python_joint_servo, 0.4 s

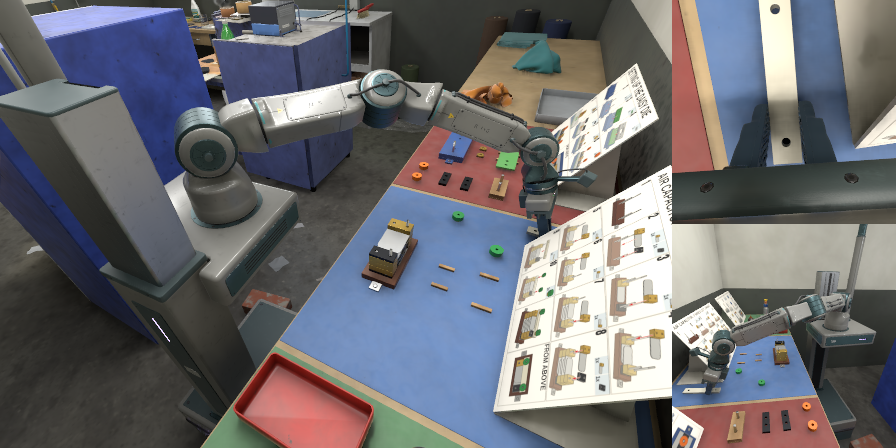R joints 43 83 -57 47 54 51 19, 371 -700 20, -6 -37 -93, -99 15 0, 23. Torso joints 562. Base. Camera -372 -514 588, 67 35 -66, 42 -90 -5
arm.servo_j([0.755, 1.445, -1.003, 0.824, 0.945, 0.890, 0.323])
arm.gripper.move(0.023)
torso.move(0.562)
base.move(0.000, 0.000, 0.000)

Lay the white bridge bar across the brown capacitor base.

arm.servo_j([0.555, 1.255, -1.030, 1.203, 0.974, 0.839, 0.189])
arm.gripper.move(0.011)
